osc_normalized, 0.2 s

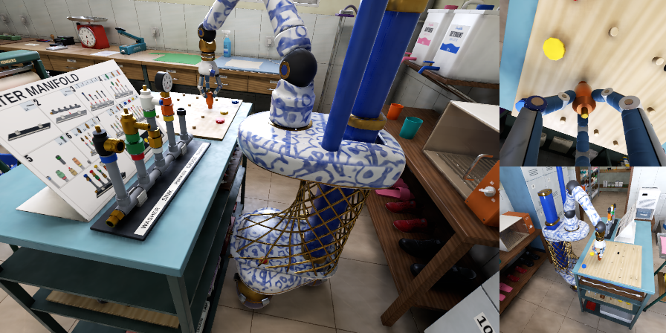R 429 -274 881, 0 0 -100, 100 -4 0, 30, tips 0 -20 146, 20 12 146, -21 13 146. Base. Camera 99 754 1235, 9 -81 -58, -99 -16 6

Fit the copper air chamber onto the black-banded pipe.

[-0.001, 0.014, 0.083, 0.000, 0.000, 0.000, 0.78, 0.000, 0.000, 0.000, 0.000, 0.000, 0.000, 0.000, 0.000, 0.000, 0.000, 0.000, 0.000]
